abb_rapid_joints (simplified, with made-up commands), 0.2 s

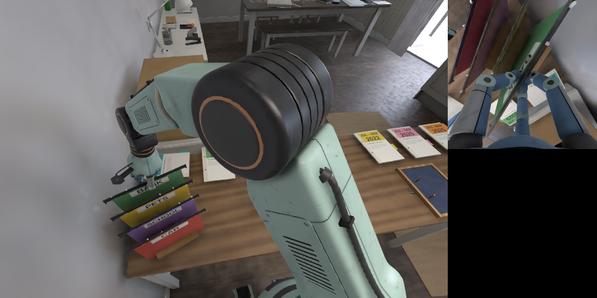R joints -39 30 92 9 49 11, 391 388 998, -7 19 -98, 93 37 1, 0, tips 0 -11 145, 4 4 145, -6 4 144. Torso joints 291. Base. Camera 47 198 1538, 63 -10 -77, -16 -99 0
MoveAbsJ [-39.4,30.1,91.6,9.0,49.4,11.4], v10, fine, tool0;
g_MoveTo 0.0;
Set_thumb [0.0,-11.0,145.3];
Set_index [3.5,3.6,145.2];
Set_middle [-6.2,3.8,143.8];
Set_torso [291.3];
Set_base [0.0,0.0,0.0];

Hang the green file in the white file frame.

MoveAbsJ [-39.6,28.6,90.6,8.7,51.7,12.1], v100, fine, tool0;
g_MoveTo 31.2;
Set_thumb [0.0,15.1,127.3];
Set_index [-25.7,-14.8,113.9];
Set_middle [23.4,-13.2,116.4];
Set_base [-0.1,0.0,0.0];
